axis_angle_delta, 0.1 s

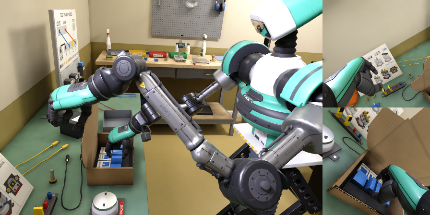R 540 -79 57, 7 -18 -98, 100 -4 8, 18, tips 15 24 124, 15 69 125, 7 45 62, -10 42 56, -22 42 51. L 649 157 307, 24 -21 -95, -96 6 -26, 17, tips 15 -25 124, 15 -69 125, 6 -44 74, -10 -40 66, -21 -39 60. Base. Camera 519 680 570, -16 -91 -38, -99 15 6

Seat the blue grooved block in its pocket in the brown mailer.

right position: 0.0 0.1 -0.3; rotation: -0.22 0.97 -0.08 0.4; gripper: 0.2; thumb: 0.1 1.9 -0.5; index: 0.2 -1.8 -0.5; middle: 0.0 0.0 0.0; ring: 0.0 0.0 0.0; little: 0.0 0.0 0.0
left position: 0.0 0.0 0.0; gripper: 1.7; thumb: 0.0 0.0 0.0; index: 0.0 0.0 0.0; middle: 0.0 0.0 0.0; ring: 0.0 0.0 0.0; little: 0.0 0.0 -0.1
